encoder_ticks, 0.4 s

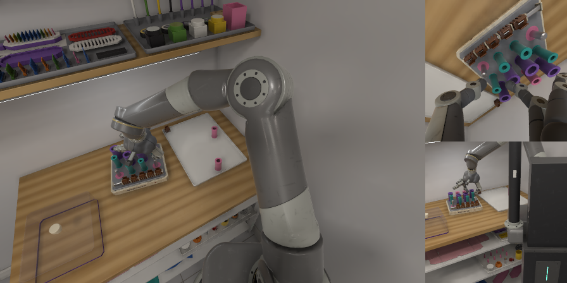R joints -10 41 51 100 -73 55 0, 513 449 128, 30 13 -94, 25 95 21, 39, tips 0 -32 176, 30 122 160, 0 30 178, -30 124 157. Torso joints 712. Base. Camera 18 159 778, 66 2 -75, 3 -100 0
1931,2514,2633,3187,1222,2677,2049,39,0,-32,176,30,122,160,0,30,178,-30,124,157,712,0,0,2048

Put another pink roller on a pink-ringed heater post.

2034,2507,2632,3189,1252,2675,2043,41,0,-33,176,30,125,156,0,31,178,-30,124,157,712,0,0,2048
